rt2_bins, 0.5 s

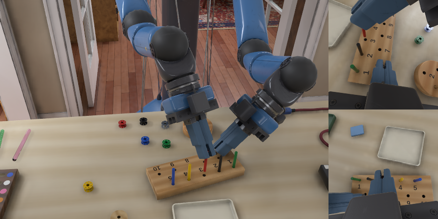R 807 97 87, 54 37 -75, 57 -82 0, 5. L 740 137 38, 31 -65 -70, -90 -43 -1, 4. Camera 1280 58 537, -80 -7 -60, -9 100 0

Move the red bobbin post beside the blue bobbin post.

0 130 90 126 128 128 128 255 128 128 128 128 128 128 236
